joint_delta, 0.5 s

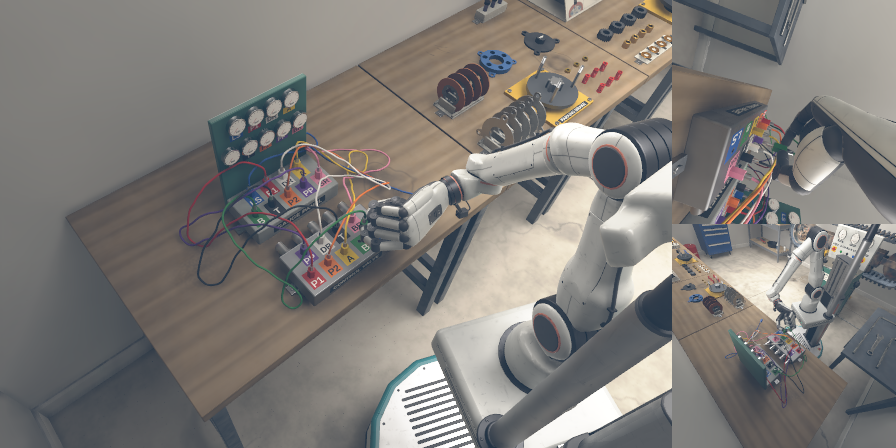R joints -2 9 137 -71 -100 -12, 424 285 128, 49 82 -31, -85 53 6, 1, tips 24 49 155, 26 79 156, 9 64 89, -14 61 79, -31 59 72. Torso joints 462. Base. Camera -175 574 1059, 54 -21 -82, -30 -95 5

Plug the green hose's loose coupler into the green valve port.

R493512496504512488499t504526486i505477487m500500500r499500500l501500500 B500500500
